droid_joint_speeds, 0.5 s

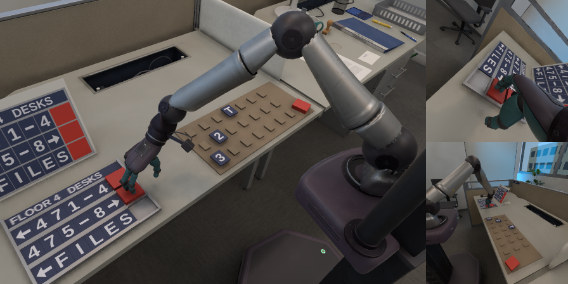R joints -34 57 18 79 34 31 -89, 396 494 38, 0 0 -100, -23 97 0, 69, tips 15 5 124, 24 89 125, 6 89 125, -10 41 66, -22 39 60. Torso joints 629. Base. Camera -141 657 794, 56 -41 -72, -49 -86 10

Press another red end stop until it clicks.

[0.00, 0.05, 0.01, -0.02, 0.00, -0.02, -0.02, 0.28, 0.000, 0.000, 0.000, 0.000, 0.000, 0.000, 0.000, 0.000, 0.000, 0.000, 0.000, 0.000, 0.000, 0.000, 0.000, -0.001, 0.000, 0.000, 0.000]
